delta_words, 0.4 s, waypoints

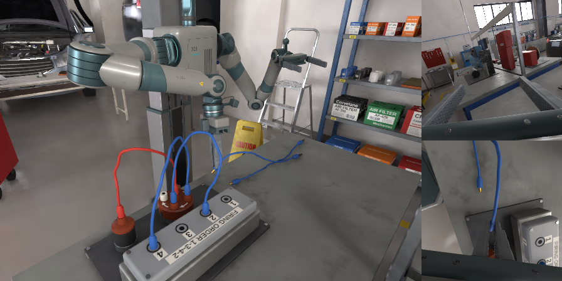R 23 440 731, 7 98 -16, 40 -18 -90, 10. L 460 193 1172, 35 7 -93, -93 10 -34, 128. Base. Camera 573, 0 44 90, 100 -1 0

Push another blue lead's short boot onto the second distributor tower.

R left 102 up 6 near 17 tipaway 11 cw 11 tipright 24 close 10 L right 0 tipaway 0 B500500500
